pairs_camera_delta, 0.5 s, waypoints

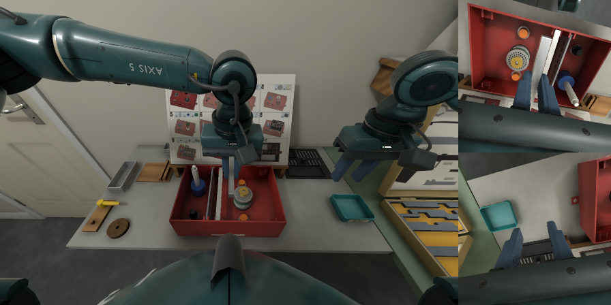R 270 53 352, 1 74 67, -100 -1 2, 37. L 5 47 361, 0 74 67, -100 -1 1, 11. Base. Head 0 42. Camera 478, 0 -74 -67

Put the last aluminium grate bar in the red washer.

R: position x=+0 y=+0 z=+0 rotation rx=+0.0 ry=+0.0 rz=+0.0 | L: position x=+100 y=+48 z=+29 rotation rx=+0.1 ry=+0.6 rz=+0.2 grip=-11 | base forward=+0 left=+0 turn_left=+0.0
